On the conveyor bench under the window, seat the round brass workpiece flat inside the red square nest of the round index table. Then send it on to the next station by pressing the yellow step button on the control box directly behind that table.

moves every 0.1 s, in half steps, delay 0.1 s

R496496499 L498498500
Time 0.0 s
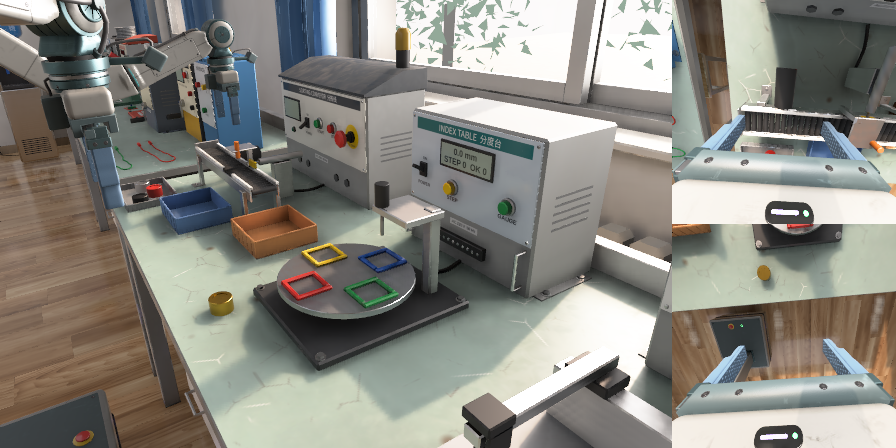C524 R424555399500600500549500413110e396479315 L425574587500600500549500413110e349544545

R510502501503500496500e496520499
R533514504506498487500e481560494
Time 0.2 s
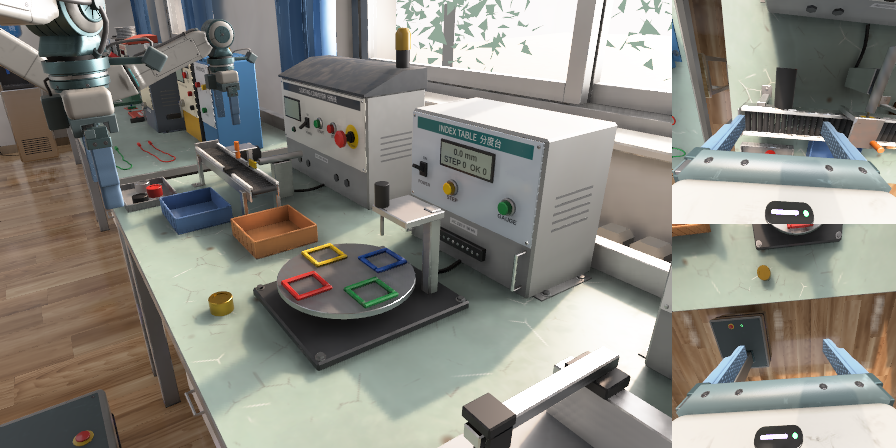C524 R424555399500600500549500413110e396479315 L425574587500600500549500413110e349544545

R555526507512498480500
R570534511513498476500
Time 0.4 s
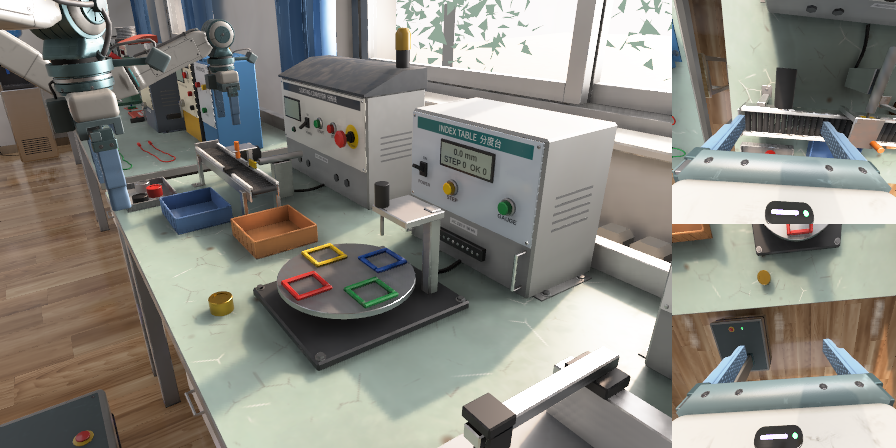C524 R425555399502600501549500413110e395481315 L425574588500600500549500413110e349543545

R574540515513500476500
R573544519511500476500
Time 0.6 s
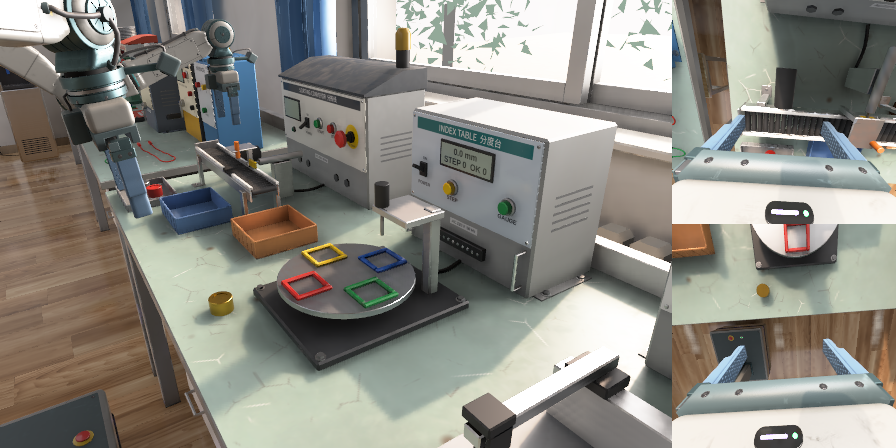C524 R432559400509599506550500413110e393489315 L425574587500600500549500413110e349544545

R569548524509502479500
R564554528508502481500
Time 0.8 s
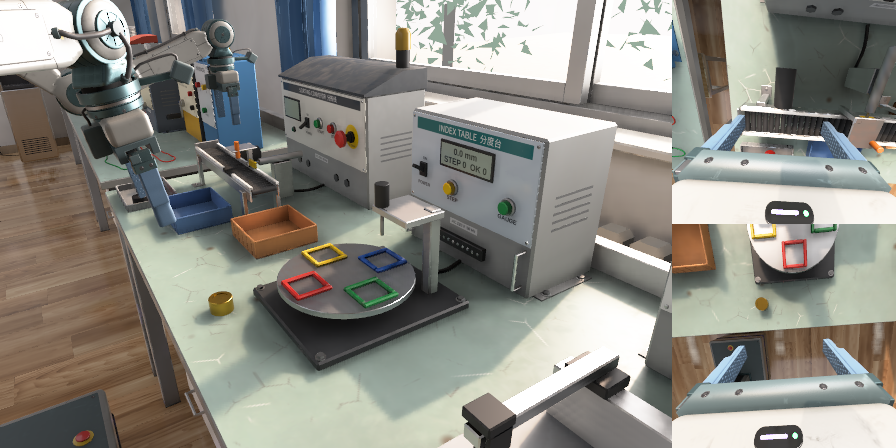C524 R439563402515598509550500413110e389504316 L425574587500600500549500413110e349544545

R557558537506504483500 L496498502
R550560544504504485500
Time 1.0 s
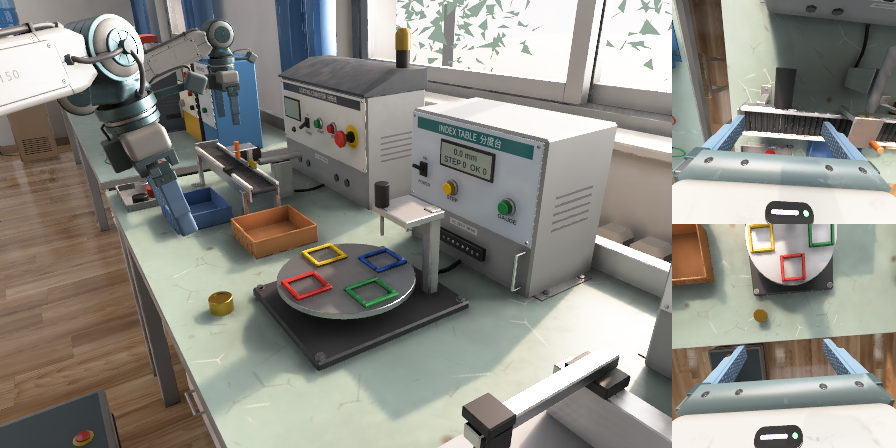C524 R444567404520597511550500413110e385518320 L425574587500600500549500413110e349544545

R541562553503502490500
R532562563503502492500
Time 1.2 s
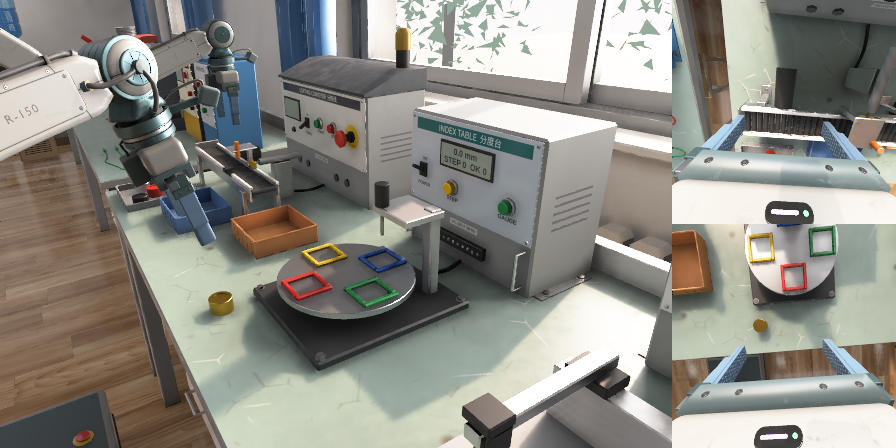C524 R447571406523597512549499413110e382532327 L425574587500600500549500413110e349544545

R521560572
R514556579502500498500
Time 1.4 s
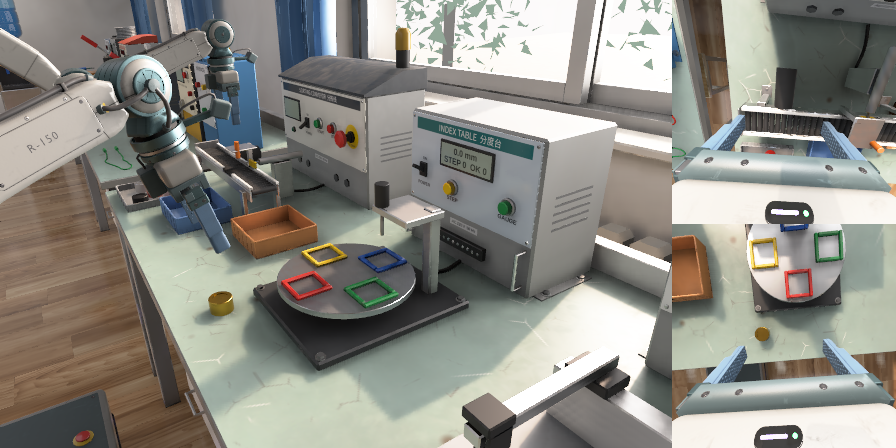C524 R451577412526596513548499412110e379545337 L425574587500600500549500413110e349544545

R506550584500498502500
R501546587
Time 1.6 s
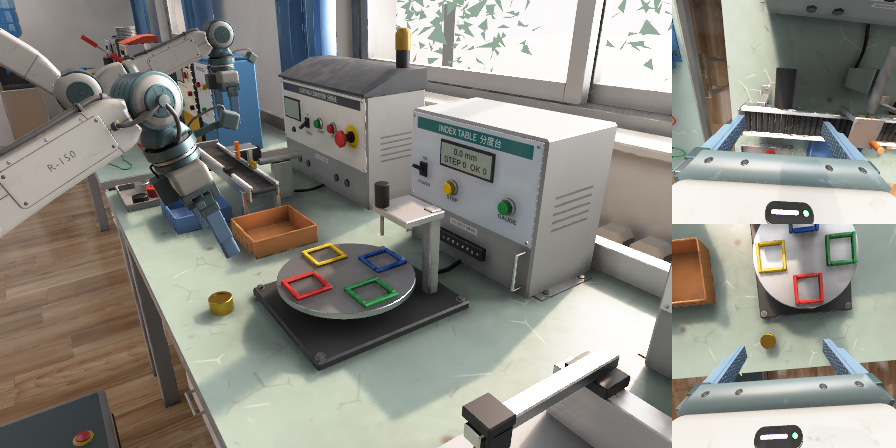C524 R452582418526596513548499412110e376555348 L425574587500600500549500413110e349544545

R495532573499498504500
R494518547
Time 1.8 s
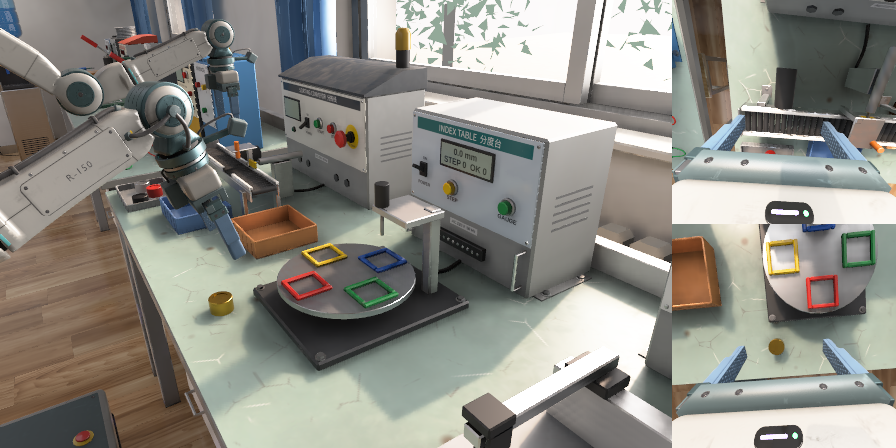C524 R453586425525596514549500413110e374562359 L425574588500600500549500413110e349544545

hold
hold
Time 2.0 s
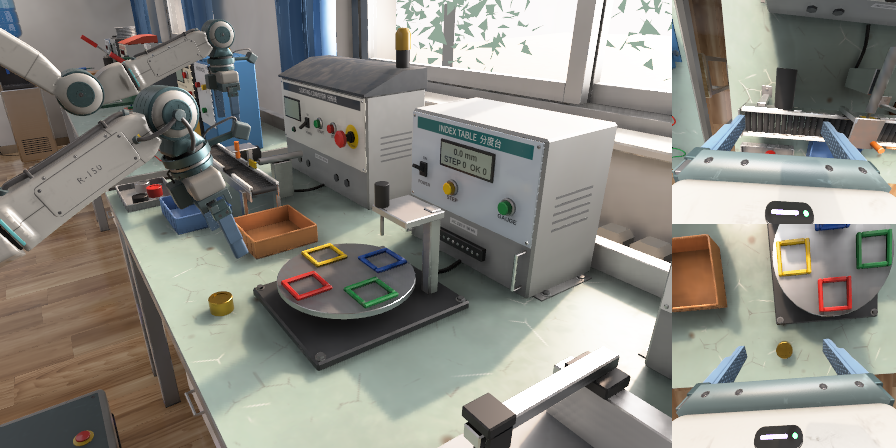C524 R452588429524596513549500413110e373566368 L425574588500600500549500413110e349544545

hold
hold
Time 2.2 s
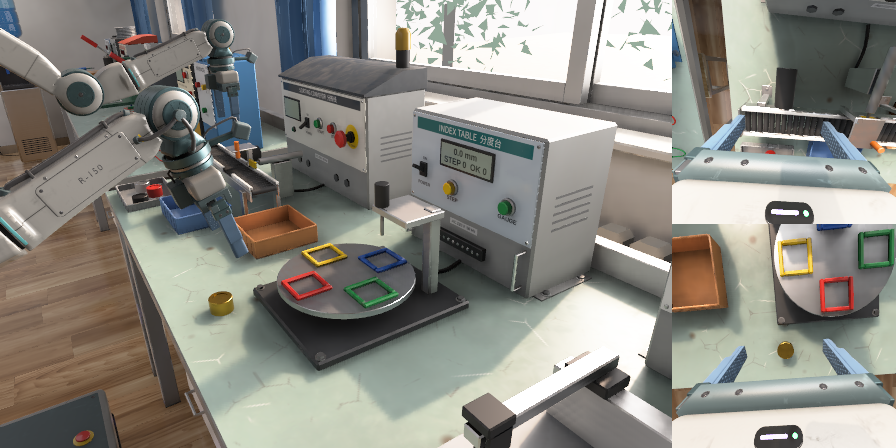C524 R452588429524596513549500413110e373567369 L425574588500600500549500413110e349544545

hold
hold
hold
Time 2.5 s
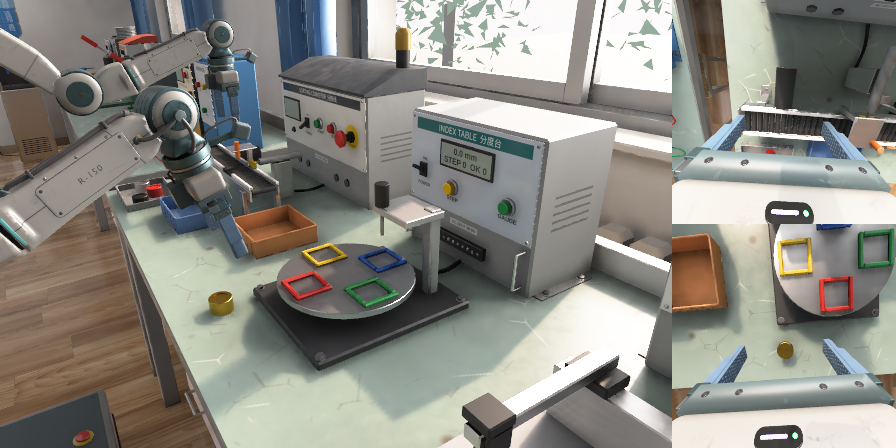C524 R452588429524596513549500413110e373567369 L425574587500600500549500413110e349544545

R496494500
hold
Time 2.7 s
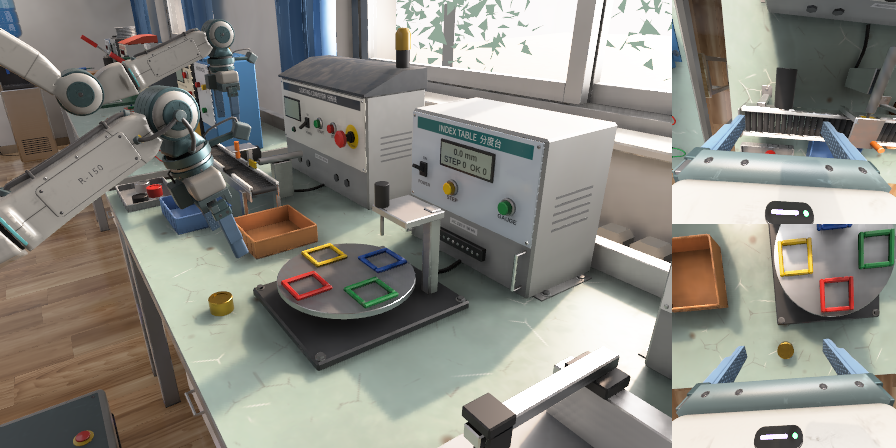C524 R452588429524596513549500413110e373567369 L425574588500600500549500413110e349544545

hold
hold
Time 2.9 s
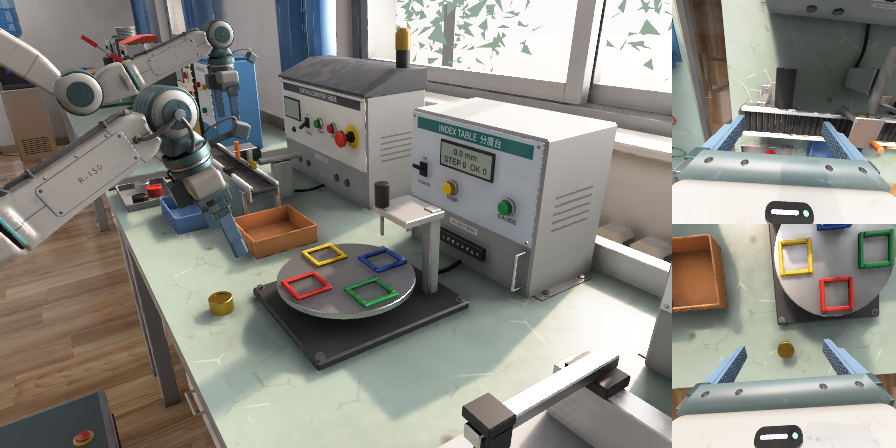C524 R452587429524596513549500413110e373567369 L425574587500600500549500413110e349544545

R498502498500500500475
R489526495495500509500
R481556490488500520460
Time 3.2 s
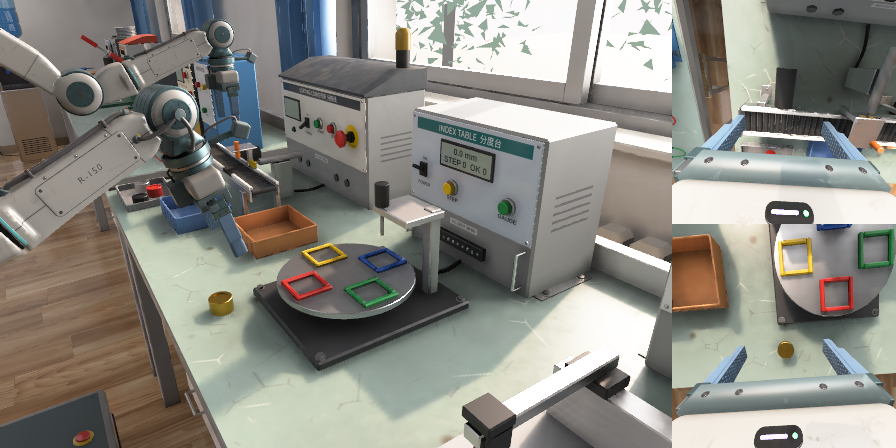C524 R452587429524596513549500413110e373567369 L425574588500600500549500413110e349544545

R474584487483500528460
R470598486482498532462
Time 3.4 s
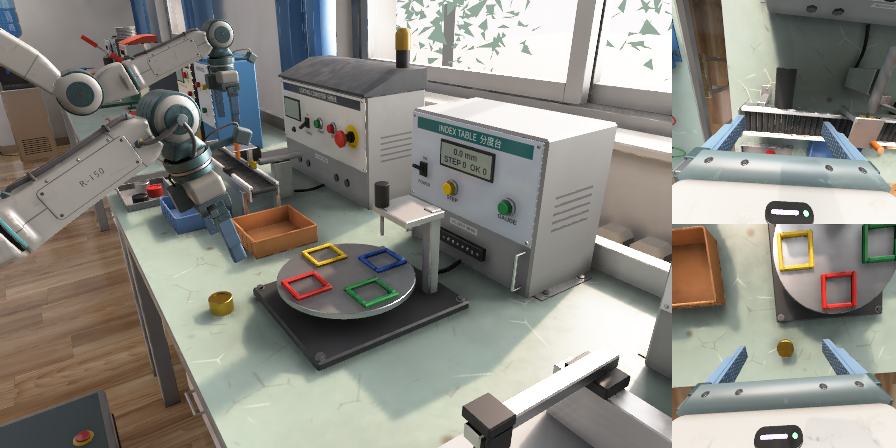C524 R451589429522597512549500413108e372568370 L425574588500600500549500413110e349544545

R474600485484498530500
R478594489487500524500
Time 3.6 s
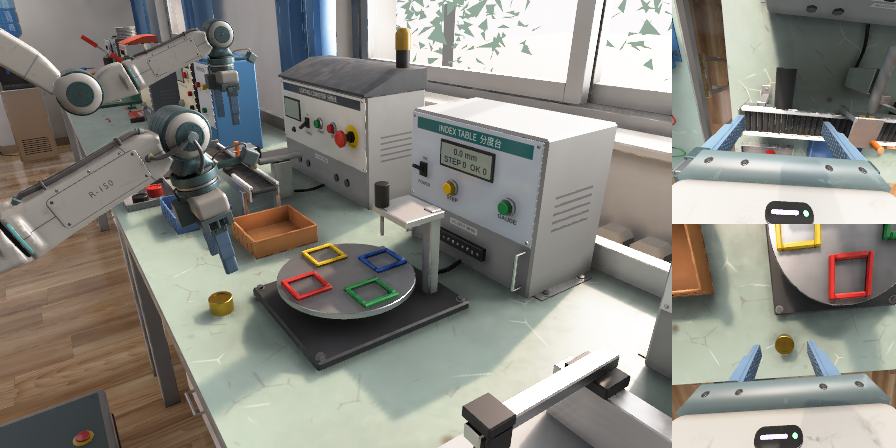C524 R450596428514599508549500413065e371569374 L425574587500600500549500413110e349544545

R485578492
R490562497495500507500
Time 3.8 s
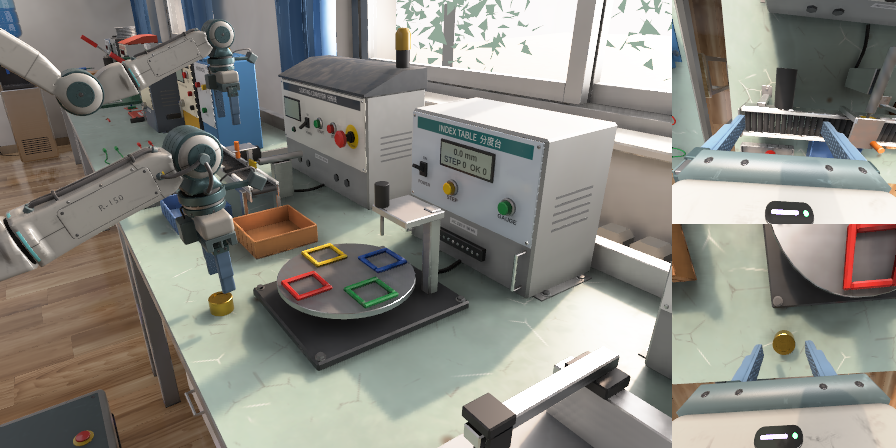C524 R448605427505600503550500413060e370570377 L425574588500600500549500413110e349544545

R494538499
R496520500
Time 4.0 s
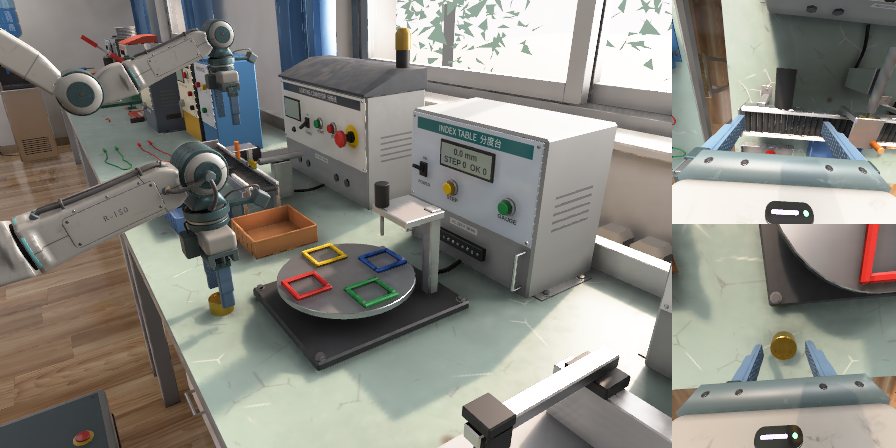C524 R447611426501600501550500413060e369571379 L425574588500600500549500413110e349544545

hold
R498500498500500500460
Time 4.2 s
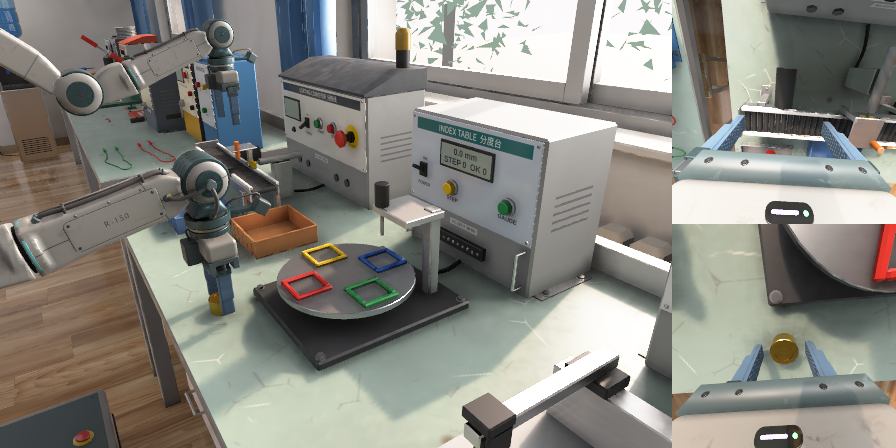C524 R446615426500600500550500413060e369572380 L425574588500600500549500413110e349544545

R498498498500500500460
R498496498500500500460
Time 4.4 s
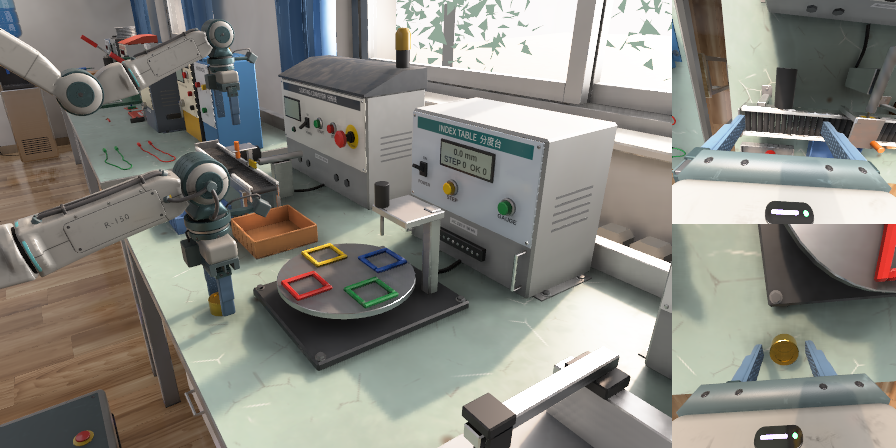C524 R446615426500600500550500413060e368572380 L425574588500600500549500413110e349544545

R498496500500500500460
R500496500500500500490
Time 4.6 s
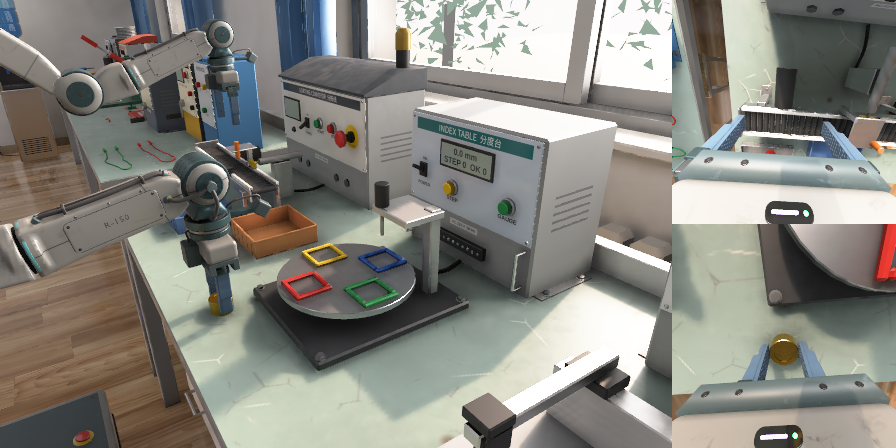C524 R446615426500600500550500413039e368572380 L425574588500600500549500413110e349544545

R500496500500500500490
R498496500500500500490
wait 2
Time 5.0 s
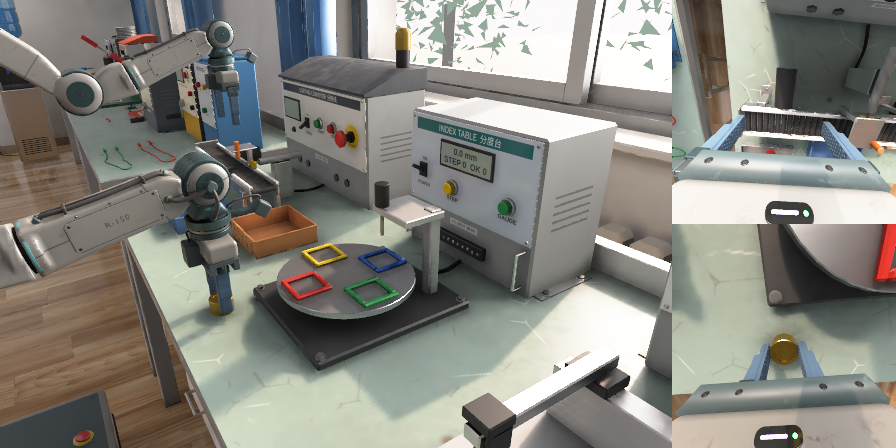C524 R446615426500600500550500413039e369572380 L425574588500600500549500413110e349544545

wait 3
R498468500
R500438500
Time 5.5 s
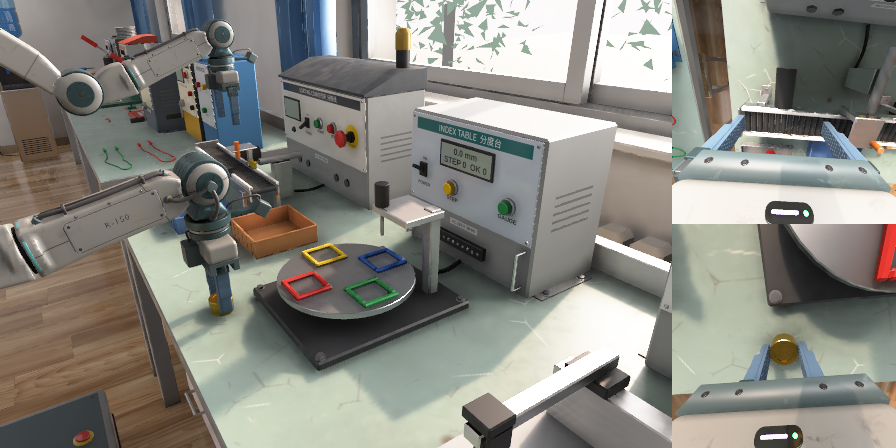C524 R446615426500600500550500413039e369572380 L425574588500600500549500413110e349544545

R506404499
R516386496
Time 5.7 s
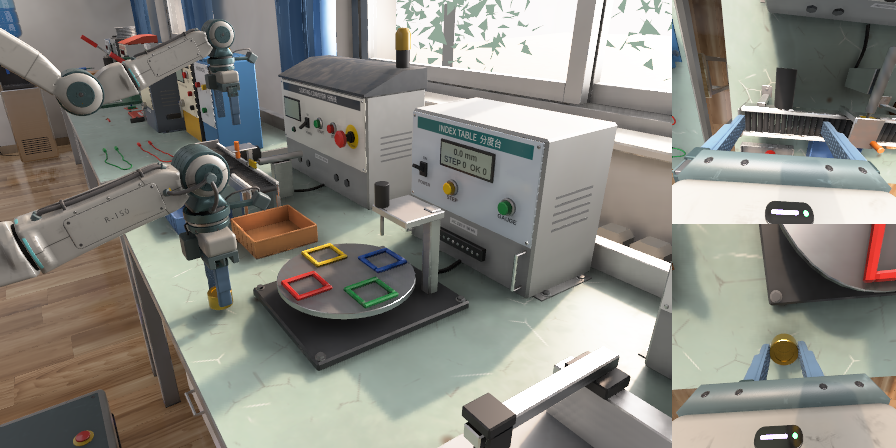C524 R446610426500600500550500413039e369571379 L425574588500600500549500413110e349544545

R541390489
R570406481
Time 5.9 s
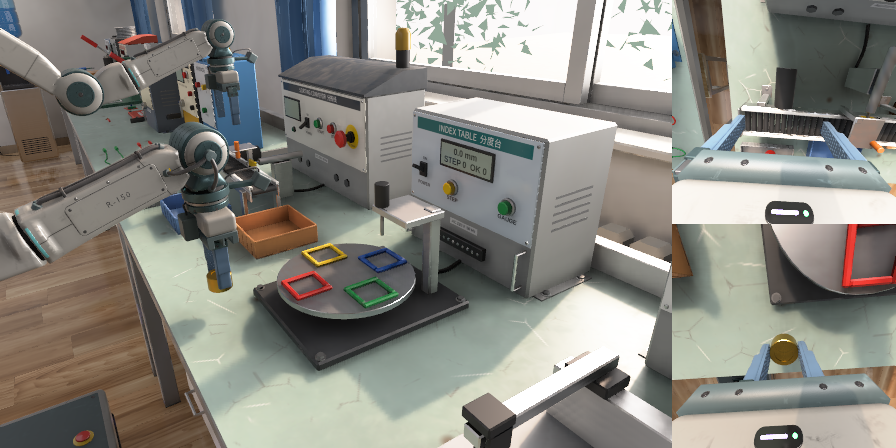C524 R448602426500600500550500413039e372570378 L425574588500600500549500413110e349544545

R598438476
R615466470
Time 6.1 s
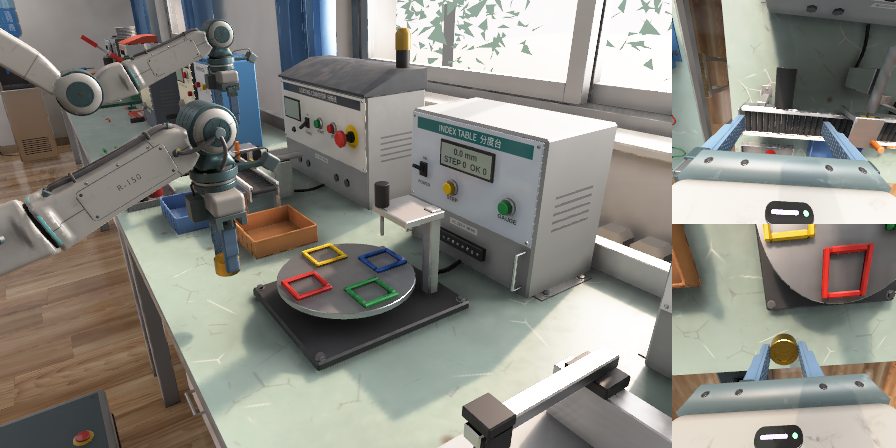C524 R454595424500600500550500413039e379567377 L425574588500600500549500413110e349544545

R623486469
R621496469500502498500
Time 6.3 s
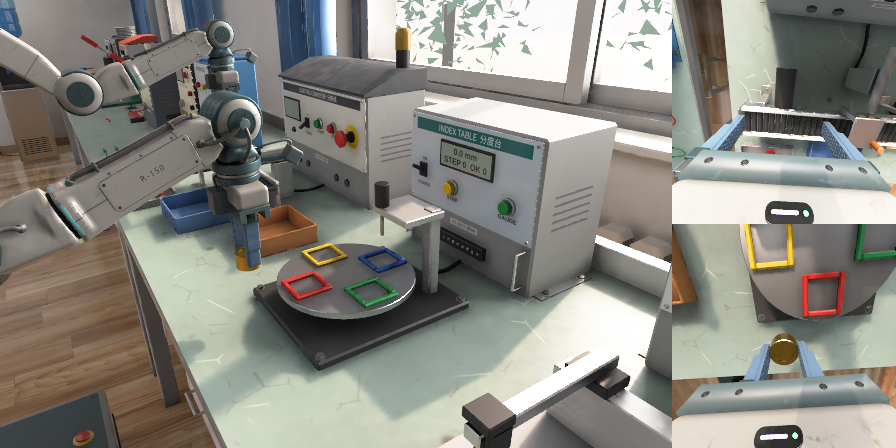C524 R463593422499600500550501413039e386564377 L425574588500600500549500413110e349544545

R609498470
R592498476
